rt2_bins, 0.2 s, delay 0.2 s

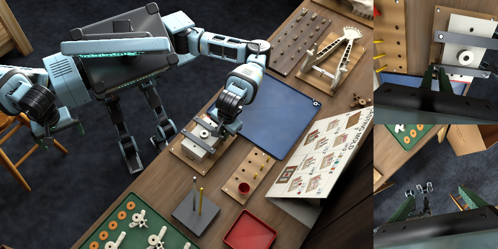R 380 -322 280, 0 0 -100, 0 -100 0, 110. L 527 207 110, 0 0 -100, -95 -32 0, 16. Base. Camera 1021 -187 1201, -47 22 -85, 45 89 -1

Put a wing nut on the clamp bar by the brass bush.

0 128 128 128 128 128 128 0 128 128 128 128 128 128 255 128 128 128
